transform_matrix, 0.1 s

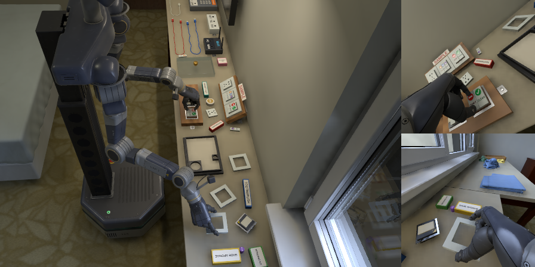R 448 -552 54, 57 -3 -82, -5 -100 0, 56, tips 14 -2 125, 15 93 126, 6 45 63, -10 43 55, -22 42 51. L 409 79 59, 1 0 -100, -100 0 -1, 14, tips 15 -26 124, 15 -67 125, 7 -43 74, -10 -40 66, -21 -39 60. Base. Camera 252 -1131 1327, 11 63 -77, 99 -11 6
right matrix: 0.821 -0.051 0.569 0.448 -0.044 -0.999 -0.027 -0.552 0.570 -0.003 -0.822 0.054; gripper: 0.056; thumb: 0.014 -0.002 0.125; index: 0.015 0.093 0.126; middle: 0.006 0.045 0.063; ring: -0.010 0.043 0.055; little: -0.022 0.042 0.051
left matrix: 0.001 -1.000 0.011 0.409 -1.000 -0.001 -0.003 0.079 0.003 -0.011 -1.000 0.059; gripper: 0.014; thumb: 0.015 -0.026 0.124; index: 0.015 -0.067 0.125; middle: 0.007 -0.043 0.074; ring: -0.010 -0.040 0.066; little: -0.021 -0.039 0.060
base: 0.000 0.000 0.000

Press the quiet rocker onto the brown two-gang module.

right matrix: 0.822 -0.051 0.567 0.449 -0.044 -0.999 -0.027 -0.552 0.568 -0.002 -0.823 0.054; gripper: 0.041; thumb: 0.015 0.015 0.126; index: 0.016 0.077 0.126; ring: -0.010 0.043 0.056; little: -0.021 0.042 0.051
left matrix: 0.002 -1.000 -0.002 0.407 -1.000 -0.002 0.004 0.080 -0.004 0.002 -1.000 0.039; gripper: 0.013; thumb: 0.015 -0.027 0.124; index: 0.014 -0.067 0.125
